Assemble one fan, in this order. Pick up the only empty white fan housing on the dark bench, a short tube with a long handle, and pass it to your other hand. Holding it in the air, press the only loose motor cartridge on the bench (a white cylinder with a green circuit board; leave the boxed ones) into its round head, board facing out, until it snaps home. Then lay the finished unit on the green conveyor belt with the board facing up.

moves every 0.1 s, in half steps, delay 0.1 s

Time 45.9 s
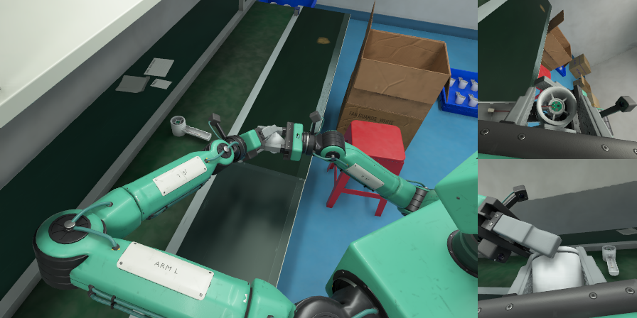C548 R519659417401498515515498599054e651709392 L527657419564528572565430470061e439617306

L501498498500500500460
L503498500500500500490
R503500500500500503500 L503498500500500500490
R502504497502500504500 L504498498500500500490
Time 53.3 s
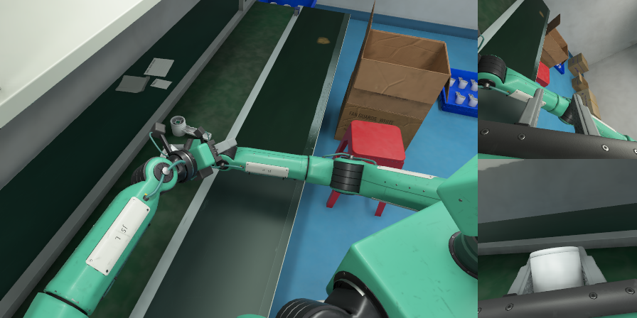C548 R444692425404521517517500599054e588679395 L500635385563529572565431470041e437620256

R508554496497500478500
R511548495497500478500
R512544494497500478500
R512544494497498478500
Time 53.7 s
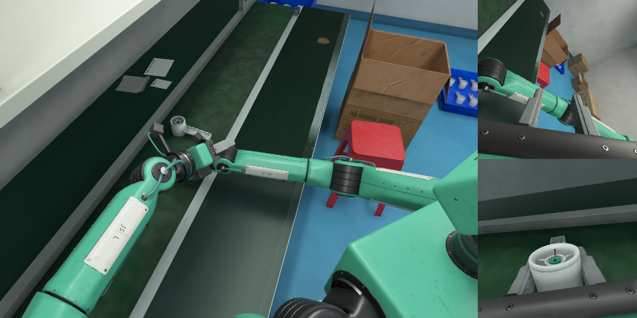C548 R446704425408536516517500599054e587679394 L499635385564529572565430470041e437620256

R511538495497498483500
R508520499499500492500
R506510499
hold
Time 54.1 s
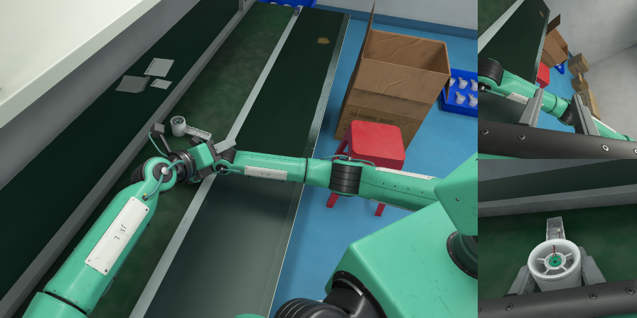C548 R447709425411544515517500599054e586678394 L499635385564529572565430470041e437620256

R504508498498500496500
hold
hold
R503498500500500500500
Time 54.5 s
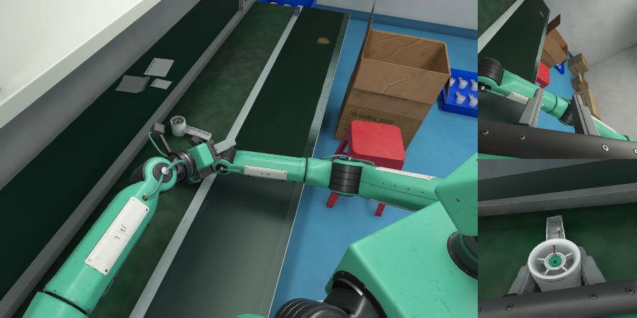C548 R447709425412544515517500599054e586678394 L499635385564529572565430470041e437620256

hold
hold
hold
R504496498
hold
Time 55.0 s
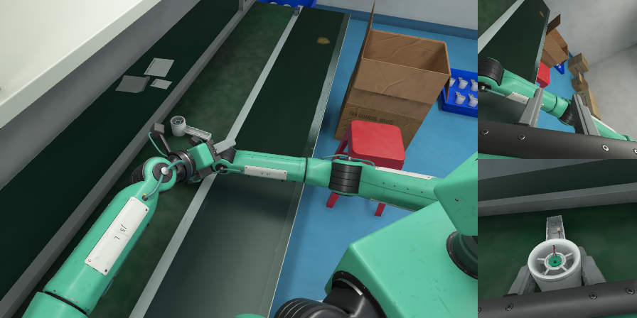C548 R447709425412545515516500599054e586678394 L499635385564529572565430470041e437620256

hold
hold
R503496500500500500526
hold
hold
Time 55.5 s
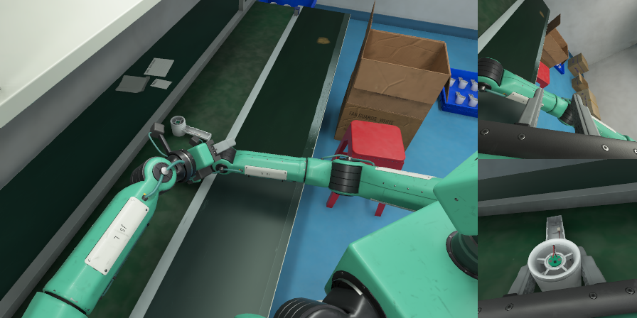C548 R447709425412545515517500599066e586678394 L499635385564529572565430470041e437620256

hold
R505496496
R522486494
R540474492
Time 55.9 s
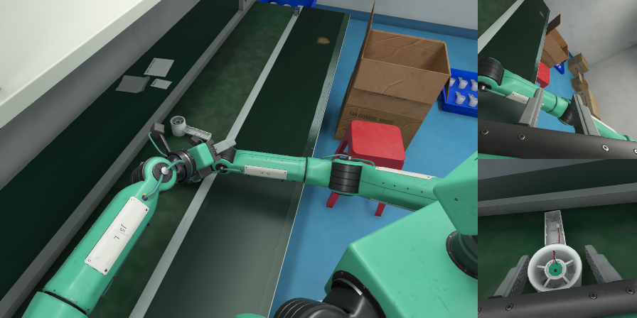C548 R447709424412545515516500599080e588679395 L499635385564529572565430470041e437620256

R557454490500500497500
R564440487
R563432489500500500500
R559432491
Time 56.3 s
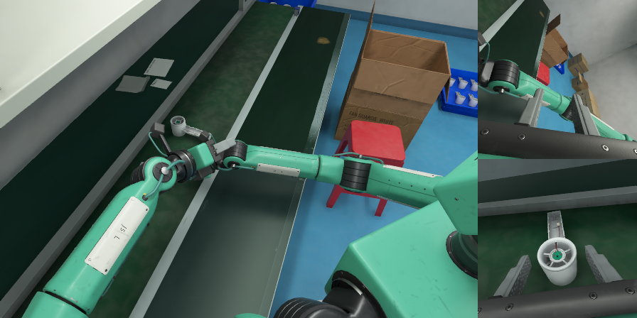C548 R459699423412546515517500599080e601683402 L499635385564529572565430470041e437620256

R550436489
R542442491
R532452494
R526462495
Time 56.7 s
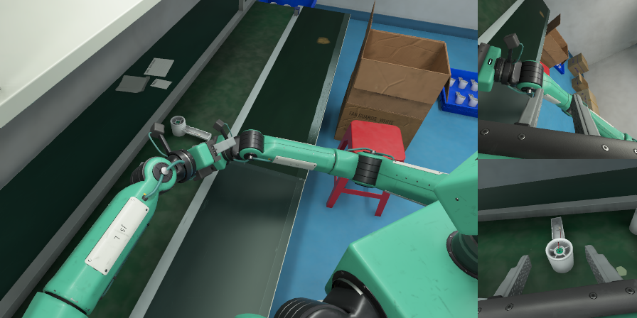C548 R469687421412545515517500599080e609682407 L499635385564529572565430470041e437620256

R517478497
hold
hold
hold
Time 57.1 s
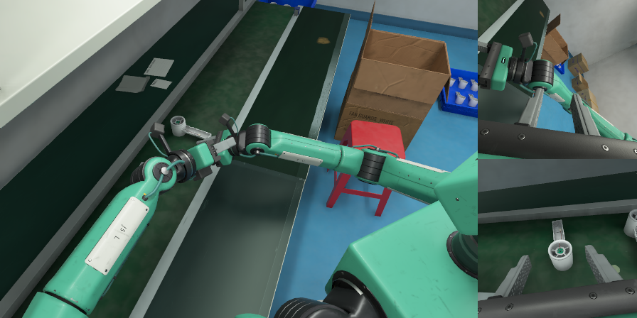C548 R471683421412545515517500599080e610682408 L499635385564529572565430470041e437620256

hold
hold
hold
hold
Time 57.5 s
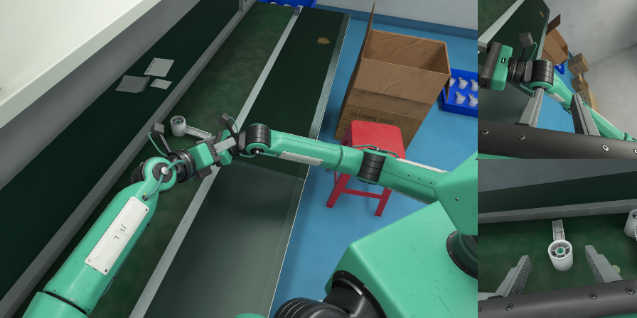C548 R471683421412545515517500599080e610682408 L499635385564529572565430470041e437620256

hold
hold
hold
hold
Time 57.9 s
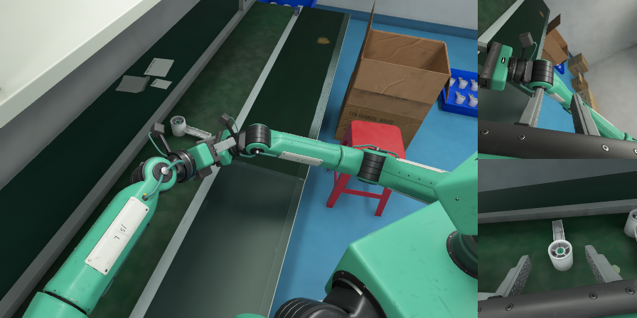C548 R471683421412545515517500599080e610682408 L499635385564529572565430470041e437620256

done
